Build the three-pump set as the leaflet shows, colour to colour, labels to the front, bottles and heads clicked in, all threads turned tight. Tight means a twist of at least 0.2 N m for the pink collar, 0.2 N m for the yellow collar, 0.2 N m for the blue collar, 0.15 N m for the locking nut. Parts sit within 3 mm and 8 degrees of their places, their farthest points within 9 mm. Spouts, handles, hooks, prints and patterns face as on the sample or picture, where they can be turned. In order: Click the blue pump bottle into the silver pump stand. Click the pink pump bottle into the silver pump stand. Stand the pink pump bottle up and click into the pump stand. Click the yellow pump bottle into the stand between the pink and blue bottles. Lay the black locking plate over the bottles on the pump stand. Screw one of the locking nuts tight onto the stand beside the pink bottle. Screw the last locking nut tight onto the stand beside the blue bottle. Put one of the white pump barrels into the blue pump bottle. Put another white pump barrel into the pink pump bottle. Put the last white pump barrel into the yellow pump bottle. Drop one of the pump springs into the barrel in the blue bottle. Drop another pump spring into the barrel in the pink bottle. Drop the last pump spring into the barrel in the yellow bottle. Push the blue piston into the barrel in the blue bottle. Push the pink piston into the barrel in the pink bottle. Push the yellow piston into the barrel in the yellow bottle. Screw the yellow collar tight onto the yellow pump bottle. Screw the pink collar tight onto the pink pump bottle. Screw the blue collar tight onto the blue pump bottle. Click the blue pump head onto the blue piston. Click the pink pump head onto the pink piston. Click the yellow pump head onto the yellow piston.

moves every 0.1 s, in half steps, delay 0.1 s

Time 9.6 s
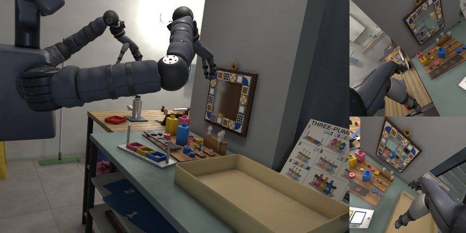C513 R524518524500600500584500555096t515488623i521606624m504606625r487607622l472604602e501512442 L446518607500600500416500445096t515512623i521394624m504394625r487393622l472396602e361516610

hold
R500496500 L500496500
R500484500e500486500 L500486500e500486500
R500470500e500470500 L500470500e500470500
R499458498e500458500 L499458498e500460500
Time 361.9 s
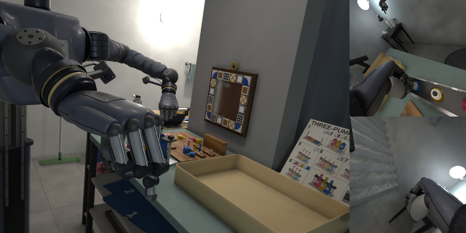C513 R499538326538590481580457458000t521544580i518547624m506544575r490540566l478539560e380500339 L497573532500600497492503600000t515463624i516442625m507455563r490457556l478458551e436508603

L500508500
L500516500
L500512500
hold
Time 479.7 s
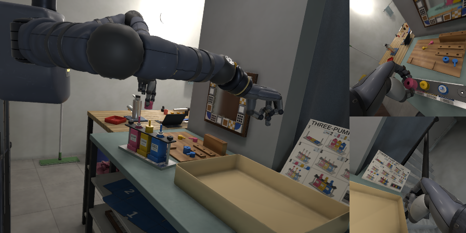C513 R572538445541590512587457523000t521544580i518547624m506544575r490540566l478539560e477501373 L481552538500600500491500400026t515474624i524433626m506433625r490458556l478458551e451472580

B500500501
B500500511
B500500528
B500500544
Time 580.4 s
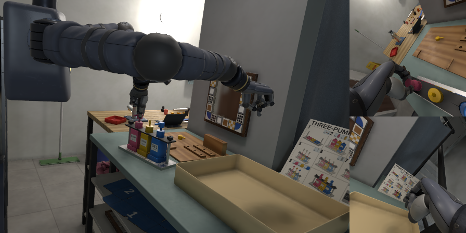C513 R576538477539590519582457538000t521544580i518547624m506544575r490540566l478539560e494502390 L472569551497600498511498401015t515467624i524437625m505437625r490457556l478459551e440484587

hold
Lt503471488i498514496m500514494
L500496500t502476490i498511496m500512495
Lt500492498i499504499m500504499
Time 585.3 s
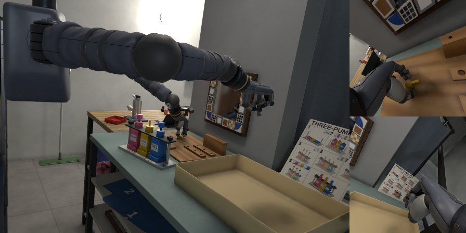C513 R576538477539590519582457538000t521544580i518547624m506544575r490540566l478539560e494502390 L522605611500600500446500416030t515476624i524431625m507431626r490460566l479461560e437518592

Lt500493498i500502499m499503498r500500498l500499498
Lt501486496i499505498m499507497r500500497l501500497
L498496501t501485496i499507498m499508497r500500497l501499497
L500484500m500508497r500500497l501499497e501484502
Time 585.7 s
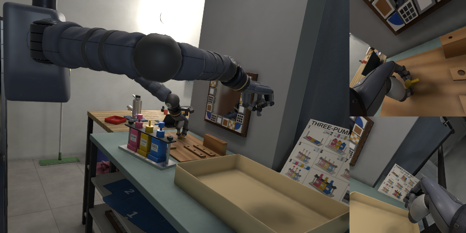C513 R576538477539590519582457538000t521544580i518547624m506544575r490540566l478539560e494502390 L522605611500600500446500416018t516469623i524437624m506435625r490460564l479461558e437518592

L498466496500502500500t500489497i499505499r500500497
L488448477500512500500t500492498i500503500m500506498r500500497l500500498
L477440460500520500500r500500497l500500498
L471442450500530500500t500491497l500500498
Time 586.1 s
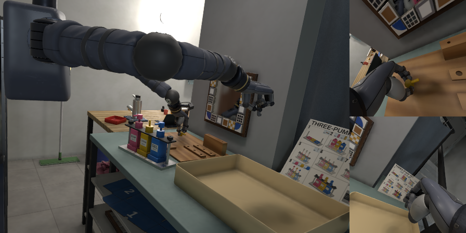C513 R576538477538590519582457538000t521544580i518547624m506544575r490540566l478539560e494502390 L521598609500600500443500418017t516469624i523438625m506436625r490460560l479460555e435512595

L469454444500536500500t500489497i499504499m500507498r500499498l500499498e464448535
L469462442500538500500t500487496i499505498m500508497r500499498l500499498
L469464442498538501500i499506498m500509497
L469466442498540501500t500486496i499507498m500510497r499499499l500499499
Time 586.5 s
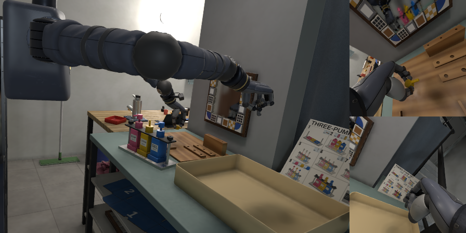C513 R576538477539590519582457538000t521544580i518547624m506544575r490540566l478539560e494501391 L515588597501600501425501434017t516469623i524438625m506435625r491459558l479459552e428501603

L469466442500540500500
L468466442500538500500
L468466442498538501500t500490497i499503499m500507497r500499499e475470513
L469464442498538501500e478468509
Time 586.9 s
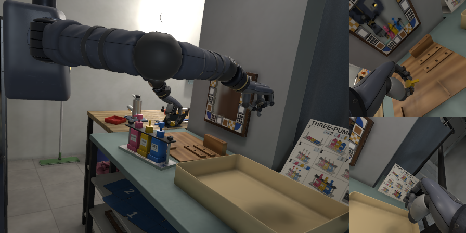C513 R576538477539590519582457538000t521544580i518547624m506544575r490540566l478539560e494501391 L508580585501600501409501459017t516469624i524439625m507436625r490459557l478458551e421495607

L469464442501538502500r500498499e482466505
L469466442501538502500
L469466442498538501500t500489497
L468466442498538501500
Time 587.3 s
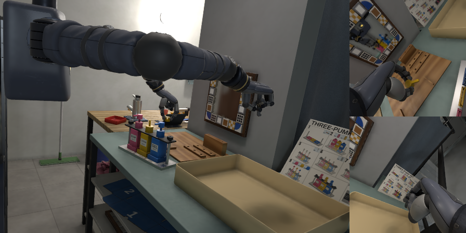C513 R576538477539590519582457538000t521544580i518547624m506544575r490540566l478539560e494502391 L501572572500600501401501487017t515470624i523438625m507436625r490457556l478458551e416488609

L469466444498538501500
L470464443498538501500e483492507
L469464442500540500500e489490501
L469466442500540500500
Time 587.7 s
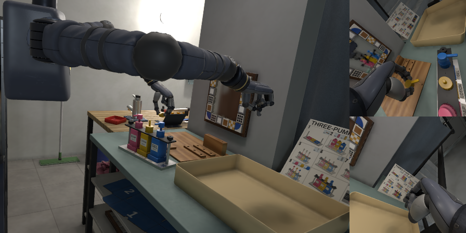C513 R576538477539590519582457538000t521544580i518547624m506544575r490540566l478539560e494502391 L495566561500600500401500512017t515470624i523438625m507436625r490457556l478458551e413484610

L468468440498538501500t500488497m499507497
L466478434498532501500t500490497
L465492433500526500500
L477512456500516500500
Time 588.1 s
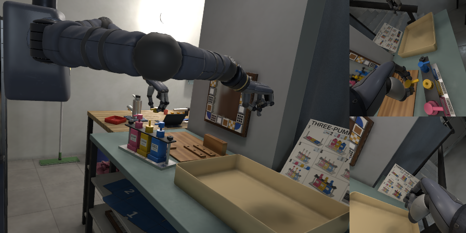C513 R576538477539590519582457538000t521544580i518547624m506544575r490540566l478539560e494502391 L487558546500600500409500542017t515470624i523438625m506436625r490457556l478458551e412480609

L491528482
L499522498498502501500
L499510503
hold
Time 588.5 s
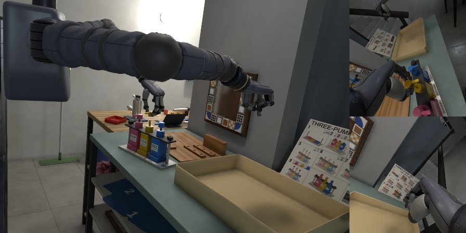C513 R576538477539590519582457538000t521544580i518547624m506544575r490540566l478539560e494502390 L484562540500600500413500549017t515470624i523438625m506436625r490457556l478458551e415482608

hold
hold
hold
L498508501504504498500e504498498
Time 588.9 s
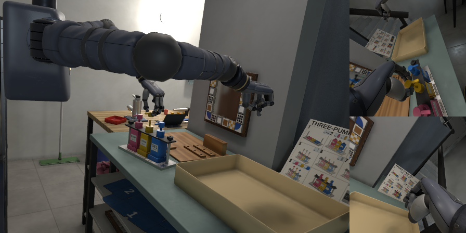C513 R576538477539590519582457538000t521544580i518547624m506544575r490540566l478539560e494502390 L484562540500600500413500549017t515470624i523438625m506436625r490457556l478458551e415482608

L494518501504508495500e505504497
L493520499e503510501
L497516499
L500512500500502500500
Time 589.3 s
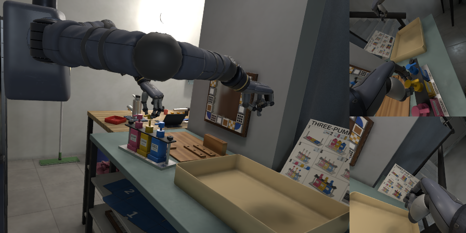C513 R576538477539590519582457538000t521544580i518547624m506544575r490540566l478539560e494502390 L483565540502600502415501552017t515470624i523438625m506436625r490457556l478458551e415483608

L500512500
hold
Lt499489497
Lt500487497i500504499
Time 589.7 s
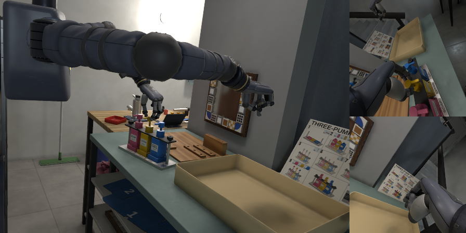C513 R576538477539590519582457538000t521544580i518547624m506544575r490540566l478539560e494502390 L483567540502600502415501553017t515470624i523439624m506437625r490457556l478458551e416485608

Lt500485496i499505499m500508497
L500504500t500481494i499507498m500510496
L500510500t502471488i498512495m499516493r500500501
L502516499t502468487i498514495m499517493
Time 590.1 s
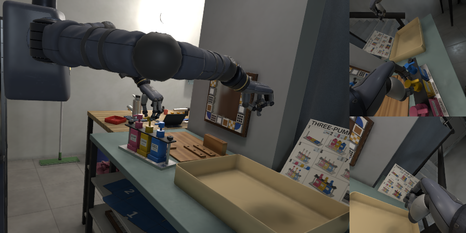C513 R576538477539590519582457538000t521544580i518547624m506544575r490540566l478539560e494502390 L483567540502600502415501553017t515469624i523439625m506436625r490457556l478458551e416485608

L502520499t503468486m499518492
L502522499r500500499
L501526502
L501528502
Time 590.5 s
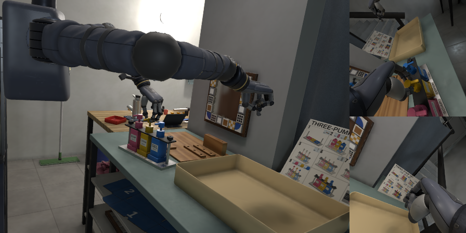C513 R575538477539590519582457538000t521544580i518547624m506544575r490540566l478539560e494502391 L483569540503600502415501553015t515468624i523440624m505437625r490457556l478458551e417487608

L501524502
Lt504468486i498513495m500516493
hold
L500522504
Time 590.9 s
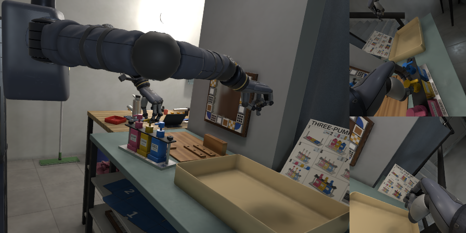C513 R575538477539590519582457538000t521544580i518547624m506544575r490540566l478539560e494502391 L483570539503600502415502553014t515468624i523441624m505438624r490457556l478458551e417488608

hold
L500514504
L500506504
L501498502
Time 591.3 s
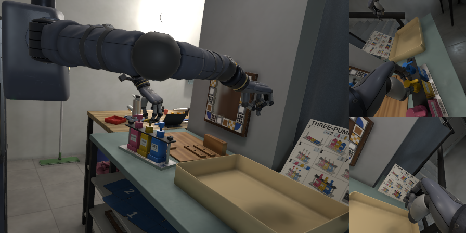C513 R575538477539590519582457538000t521544580i518547624m506544575r490540566l478539560e494502391 L483570539503600502415502553014t516468624i524441624m504438624r490457556l478458551e417487608

L499492503
L498490501
Lt503471488i498512495m501514494
Lt503469486i497513494m501516493
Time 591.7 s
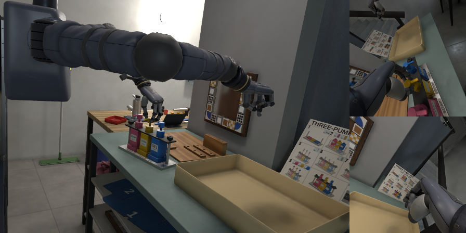C513 R576538477538590519582457538000t521544580i518547624m506544575r490540566l478539560e493502390 L484570540502600502415501553015t516468624i524440625m504437625r490457556l478458551e416486609

Lt502470487i497513495
hold
hold
Lt502471488
